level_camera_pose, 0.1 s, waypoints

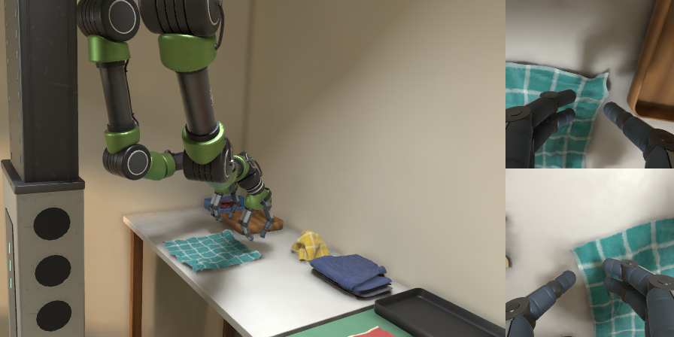R 43 496 1388, 1 100 0, -89 0 -46, 30, tips 0 -24 145, 12 23 146, -12 22 146. L -69 497 1561, 0 100 0, 79 0 61, 30, tips 0 24 146, 12 -24 147, -12 -23 146. Base. Camera 1376, 1 20 98, 100 -6 0
R511624597501600500411500454030t500500500i500500500m500500500 L483624640500600500579500561030t500500500i500500500m500500500 B500500500

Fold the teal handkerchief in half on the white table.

R511630597501600500411500454030 L483631640501600500580499560030
